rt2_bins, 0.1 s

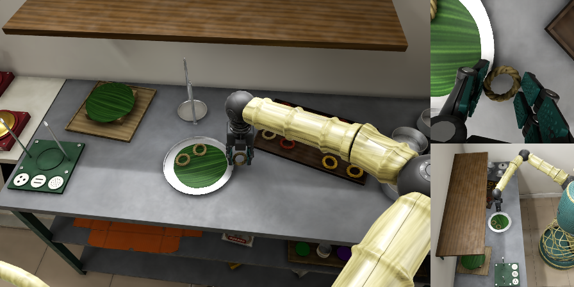R 764 -156 62, 1 0 -100, 9 -100 0, 47. Base. Camera 106 -189 958, 61 10 -78, 12 -99 -4

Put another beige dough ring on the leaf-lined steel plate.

0 121 146 128 128 128 128 150 128 128 128
